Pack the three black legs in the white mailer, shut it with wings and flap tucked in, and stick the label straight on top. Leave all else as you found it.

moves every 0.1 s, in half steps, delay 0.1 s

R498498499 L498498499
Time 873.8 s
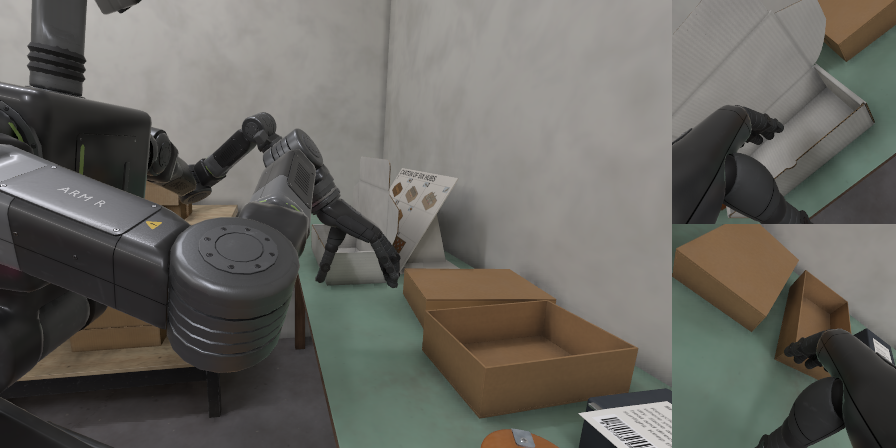C512 R510558394500600500600500505096t515488623i521606624m504606625r487607622l472604602e480533317 L476543490500600500400500495096t515512623i521394624m504394625r487393622l472396602e392535519

R498490499e502476497 L497490498
R497474498501500498500e503434488 L497476498e502490497
R498454496e499396483 L497456498501500498500e502474497
R497444498e494384487 L497444498e501458498
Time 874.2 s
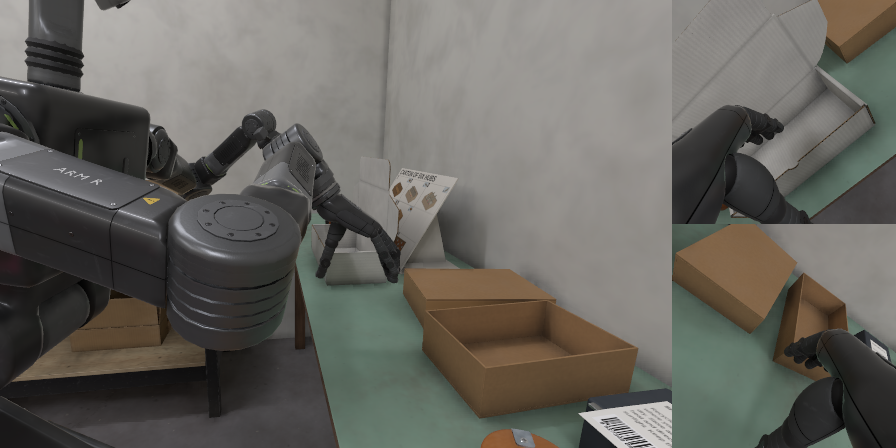C512 R510553394501600500600499505096t515488623i521606624m504606625r487607622l472604602e480522315 L476538490500600500400500496096t515512623i521394624m504394625r487393622l472396602e393532518

R497436498500500500500e493386493 L497436498501500498500e499444502
R499446497e491404496 L499446497e497448501
R499452497e488418497 L499452497e497450501
R499460497e487426498 L501458498e496454499
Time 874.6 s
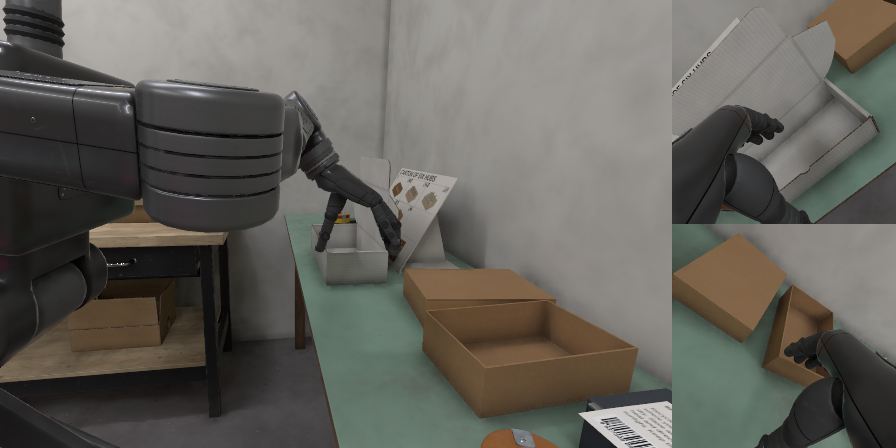C512 R510542394501600500600499505096t515488623i521606624m504606625r487607622l472604602e478502314 L476527490500600500400500495096t515512623i521394624m504394625r487393622l472396602e392521519

R499458497e488426500 L499456497e496454499
R499466497e488430500 L499464497e497460498
R501480498e492444502 L501478498499500502500e496472495
R499494497501500503500e495468504 Le499490494
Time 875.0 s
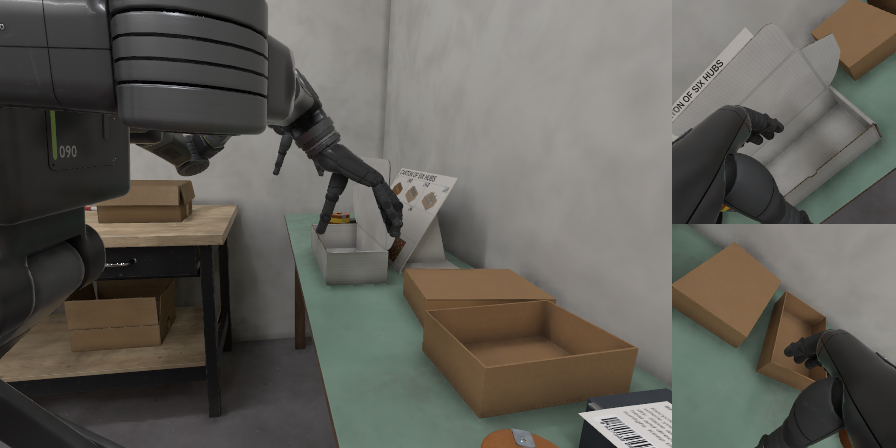C512 R510536394501600500600499505096t515488623i521606624m504606625r487607622l472604602e476488313 L476521490500600500400500495096t515512623i521394624m504394625r487393622l472396602e392513518

R498500499
R498500499500500500500
hold
hold
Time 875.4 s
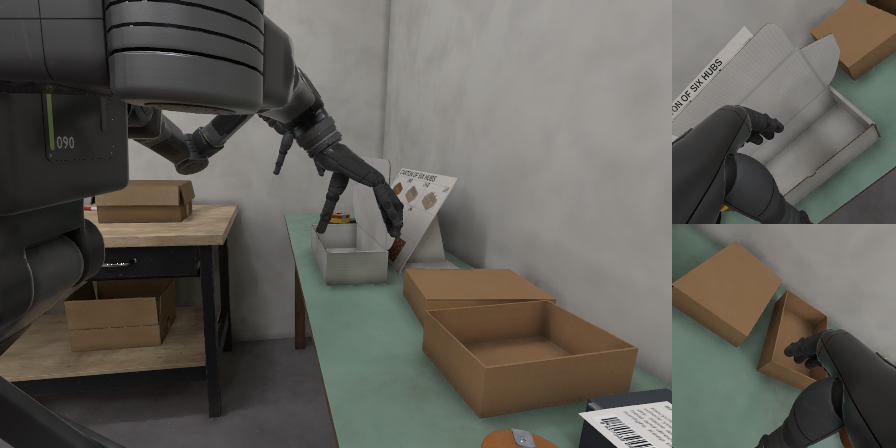C512 R510536394500600500600500505096t515488623i521606624m504606625r487607622l472604602e476487314 L476521490499600500400499495096t515512623i521394624m504394625r487393622l472396602e392513518

hold
R498498499502500501500
R498500503503502502500
R496502507509504504500e500500500
R494504513514506504500e500498500
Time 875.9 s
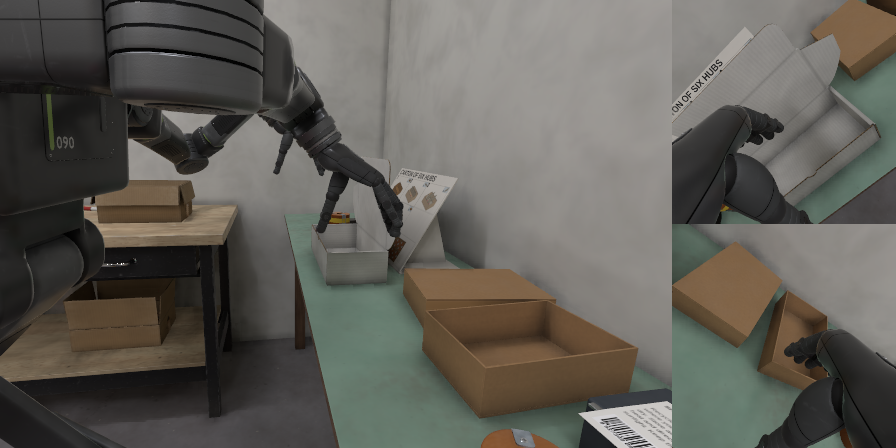C512 R510537395499600501600501504096t515488623i521606624m504606625r487607622l472604602e476487314 L476521490500600500400500496096t515512623i521394624m504394625r487393622l472396602e392513518

R492506516519508508500e499500497
R490510522524510511500e500502500
R488510526527514513500e500504500
R488510530532518516500e500504500
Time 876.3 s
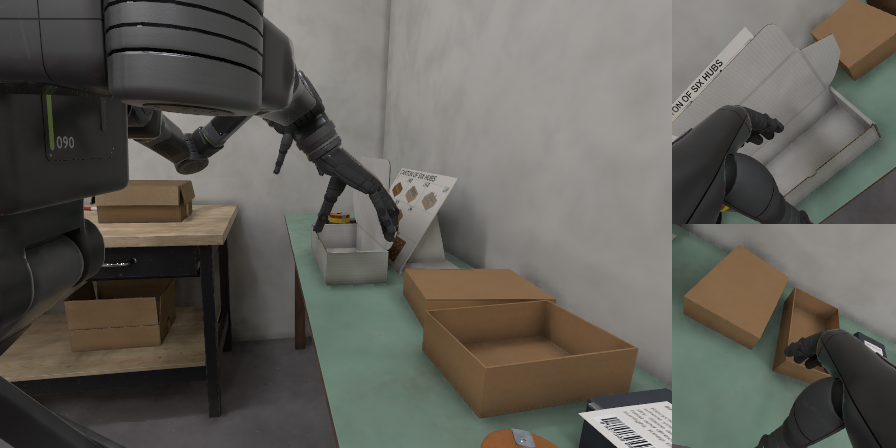C512 R508539400494599516600507499096t515488623i521606624m504606625r487607622l472604602e476487313 L476521490499600500400499496096t515512623i521394624m504394625r487393622l472396602e392513518

R484508535537520520500e499504497
R482508538540524523500e499504497
R481506540542526527500e499504497
R481504545547530531500e499506497
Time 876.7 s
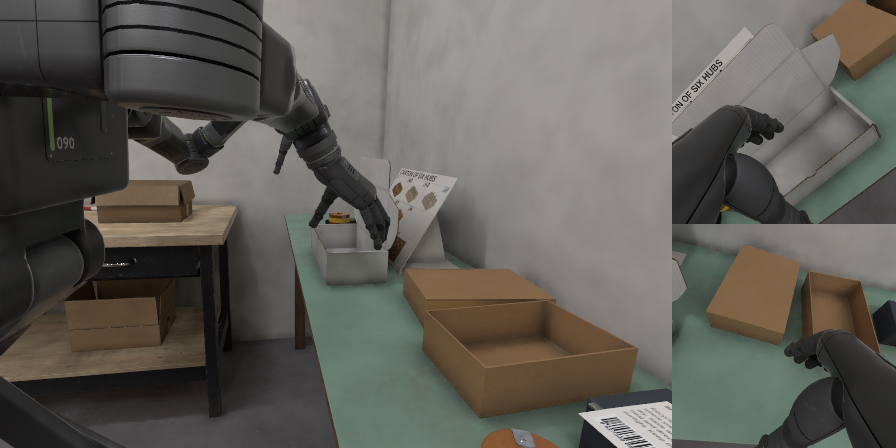C512 R505540408484590542597523487096t515488623i521606624m504606625r487607622l472604602e476488313 L476521490500600500400500496096t515512623i521394624m504394625r487393622l472396602e392513518

R483500544551534535500e498508496
R483494544552538541500e498506496
R486490543553540547500e499504494
R487486542554544552500e499506494
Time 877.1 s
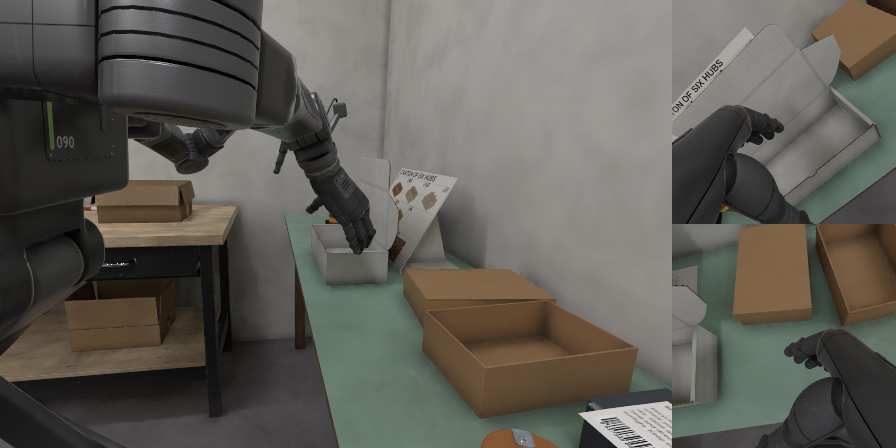C512 R501540419478564574582553479096t515488623i521606624m504606625r487607622l472604602e475490312 L476521490500600500400500496096t515512623i521394624m504394625r487393622l472396602e392513518

R491478539557548559500e499508494
R494472534559550567500e497508491
R499464531562552576500e496508488
R506450523566554586500e495504485
